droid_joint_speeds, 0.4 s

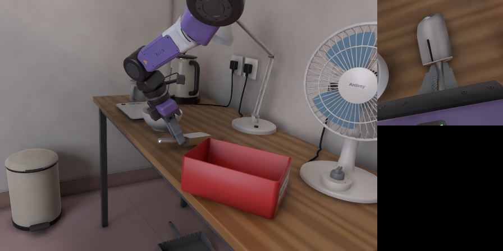R joints -45 56 -117 82 -155 72 114, 374 522 30, 36 33 -87, 67 -74 -1, 16. Torso joints 564. Camera 595 -349 370, -21 93 -31, 97 24 7

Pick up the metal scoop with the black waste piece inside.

[0.01, 0.01, -0.01, 0.05, -0.03, 0.05, 0.03, 1.00, 0.000]
